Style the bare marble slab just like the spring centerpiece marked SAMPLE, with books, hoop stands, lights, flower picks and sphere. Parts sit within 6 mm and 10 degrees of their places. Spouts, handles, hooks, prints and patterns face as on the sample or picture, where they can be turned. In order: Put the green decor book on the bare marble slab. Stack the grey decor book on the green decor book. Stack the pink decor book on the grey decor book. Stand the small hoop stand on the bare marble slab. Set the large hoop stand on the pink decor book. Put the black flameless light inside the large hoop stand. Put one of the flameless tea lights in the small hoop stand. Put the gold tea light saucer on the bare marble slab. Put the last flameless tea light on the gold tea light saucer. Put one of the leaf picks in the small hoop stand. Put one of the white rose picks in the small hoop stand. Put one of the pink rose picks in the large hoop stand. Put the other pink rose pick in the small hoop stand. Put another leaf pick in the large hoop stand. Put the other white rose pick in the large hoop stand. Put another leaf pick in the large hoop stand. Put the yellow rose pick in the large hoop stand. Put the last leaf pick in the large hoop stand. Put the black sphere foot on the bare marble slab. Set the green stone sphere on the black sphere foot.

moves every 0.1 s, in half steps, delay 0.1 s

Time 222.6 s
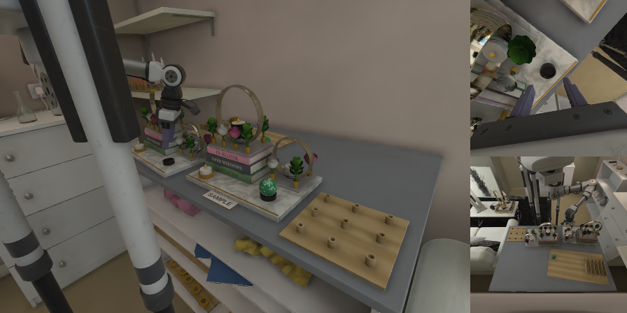C523 R437562446475597500500500400057e365483435

R553408536498496501500
R581446554
R598480567500498500500e595500570
R606506571500498500500e604516573
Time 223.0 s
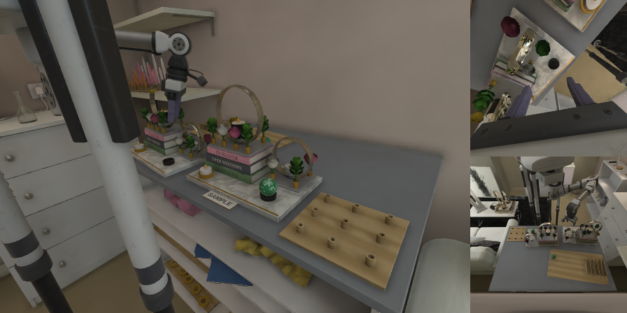C523 R447543453474597499502499400070e374474439

R606520571
R606530566502498499500
R607534562502498499500
R610538554502498499500
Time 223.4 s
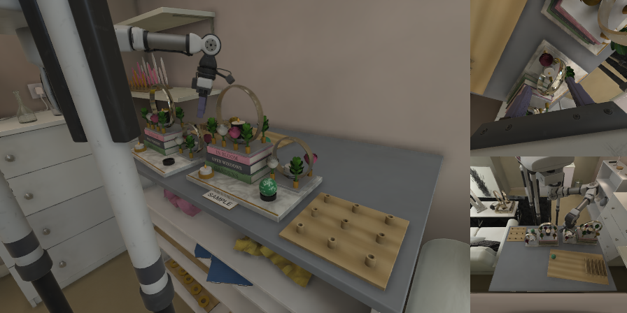C523 R469546467474597498504499400070e396478452

R614542547502498499500
R616544535502498499500
R618546522502498499500
R618546509502498499500
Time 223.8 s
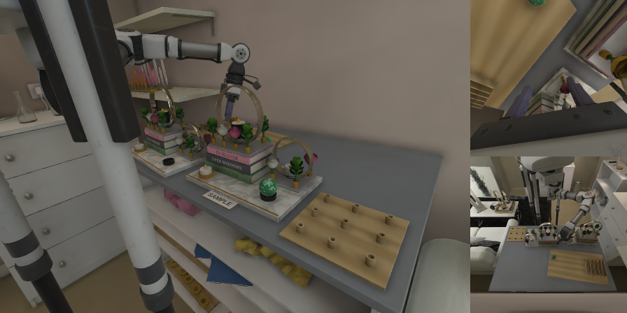C523 R492554477474596498506499400070e420485460

R619548500502498499500
R611546489
R598542483501498497500
R572532483
